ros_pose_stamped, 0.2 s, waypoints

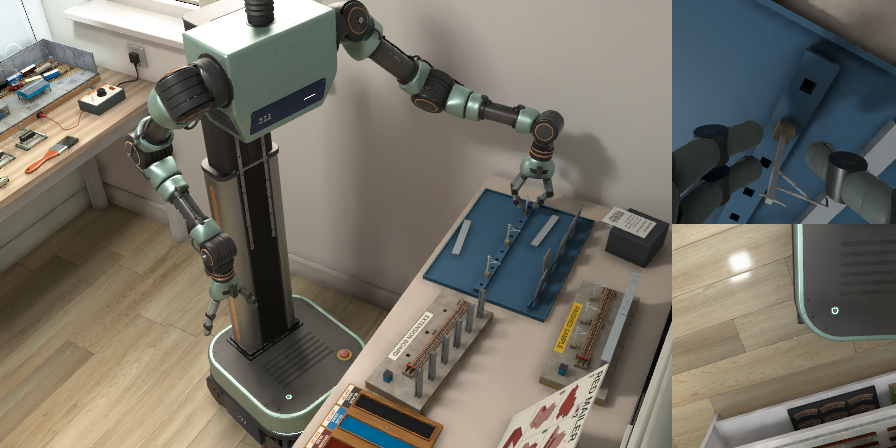R 99 -240 670, 0 0 -100, -1 100 0, 126, tips 0 -75 146, 12 74 147, -12 74 147. L 487 516 837, -1 -14 -99, 77 63 -10, 24, tips 0 21 146, 12 -20 146, -12 -20 147. Base. Camera 1351 -948 2139, -58 51 -64, 68 73 -4
right_pose: {position: {x: 0.0989, y: -0.2402, z: 0.6700}, orientation: {x: 0.004, y: -1.000, z: 0.002, w: 0.002}}
right_gripper: {position: 0.1261}
right_thumb: {thumb_x: 0.0000, thumb_y: -0.0749, thumb_z: 0.1456}
right_index: {index_x: 0.0115, index_y: 0.0737, index_z: 0.1467}
right_middle: {middle_x: -0.0115, middle_y: 0.0737, middle_z: 0.1467}
left_pose: {position: {x: 0.4871, y: 0.5161, z: 0.8370}, orientation: {x: 0.427, y: 0.901, z: -0.065, w: 0.024}}
left_gripper: {position: 0.0242}
left_thumb: {thumb_x: 0.0000, thumb_y: 0.0212, thumb_z: 0.1457}
left_index: {index_x: 0.0115, index_y: -0.0200, index_z: 0.1463}
left_middle: {middle_x: -0.0115, middle_y: -0.0201, middle_z: 0.1468}
base: {forward: 0.0000, left: 0.0000, turn_left: 0.000}

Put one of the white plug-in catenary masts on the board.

right_pose: {position: {x: 0.0987, y: -0.2402, z: 0.6701}, orientation: {x: 0.004, y: -1.000, z: 0.001, w: 0.002}}
left_pose: {position: {x: 0.4894, y: 0.5112, z: 0.8166}, orientation: {x: 0.427, y: 0.902, z: -0.064, w: 0.024}}
left_gripper: {position: 0.0243}
left_thumb: {thumb_x: 0.0000, thumb_y: 0.0207, thumb_z: 0.1453}
left_index: {index_x: 0.0115, index_y: -0.0201, index_z: 0.1463}
left_middle: {middle_x: -0.0115, middle_y: -0.0202, middle_z: 0.1467}
base: {forward: 0.0000, left: -0.0002, turn_left: 0.000}
